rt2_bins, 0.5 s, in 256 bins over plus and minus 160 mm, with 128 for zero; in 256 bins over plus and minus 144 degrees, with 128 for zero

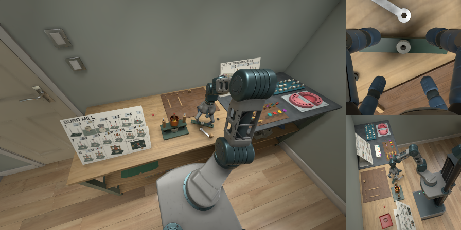R 460 -211 904, -1 1 -100, 97 25 0, 88, tips 0 -54 157, 53 0 157, 0 53 157, -53 0 158. Base. Head -15 50. Camera 15 143 1561, 62 -17 -77, -26 -97 0

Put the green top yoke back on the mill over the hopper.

0 127 127 121 128 128 127 115 128 128 128 128 128 128 128 128 128 128 128 128 128 128 128 128 128
